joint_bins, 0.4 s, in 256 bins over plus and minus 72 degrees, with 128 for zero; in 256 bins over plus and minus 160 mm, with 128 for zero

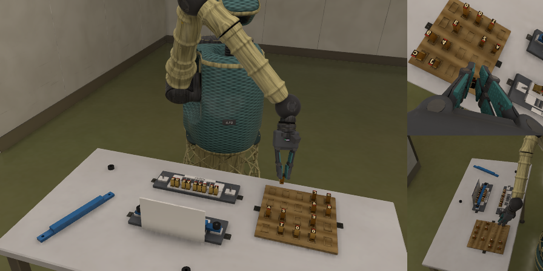R joints 149 -4 48 116 113 42 101, 613 149 990, 43 -4 -90, -11 -99 0, 13. Torso joints 543. Base. Camera 1622 -180 1703, -87 4 -49, 3 100 2

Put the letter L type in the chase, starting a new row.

126 151 125 144 110 112 83 0 128 128 128 128
